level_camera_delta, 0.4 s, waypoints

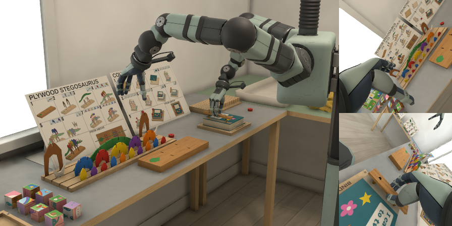R 219 611 1974, -3 100 -2, -60 -3 -80, 17, tips 13 24 104, 20 55 105, 6 54 105, -9 36 47. L -112 368 1392, 0 100 -1, 68 -1 -73, 81, tips 13 10 103, 18 -89 104, 3 -89 105, -11 -90 102. Base. Camera 694, 0 30 96, 100 0 0

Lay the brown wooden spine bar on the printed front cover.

R500510500500500501486t501511497i499494499m499493496r500501500 L500500500 B500500500
